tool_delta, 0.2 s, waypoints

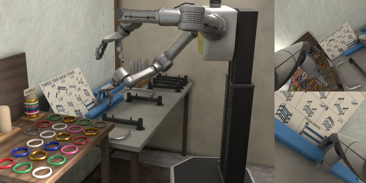R -202 764 2103, -1 100 0, -93 0 38, 39, tips 14 22 134, 26 78 135, 7 78 135, -11 44 66. L -129 376 1700, -6 100 2, 95 7 -31, 104, tips 9 10 133, 25 -112 135, 6 -113 135, -11 -113 131. Base. Camera 809, 0 31 95, 100 0 0

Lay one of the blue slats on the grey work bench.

R500501489500500500485t502525493i499486497m499487496r500501497 L500500500500500500500
